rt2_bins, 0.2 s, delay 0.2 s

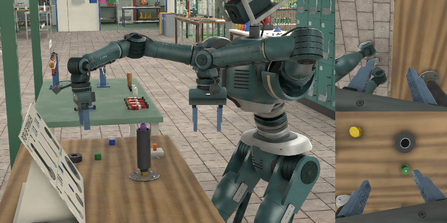R 582 -251 149, -6 0 -100, -19 -98 1, 78. L 361 201 201, 1 0 -100, 85 -52 1, 60. Base. Camera 1274 1575 608, -48 -85 -21, -87 49 -1

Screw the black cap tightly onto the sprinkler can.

0 135 114 99 128 124 122 75 128 128 128 128 128 128 117 128 128 128
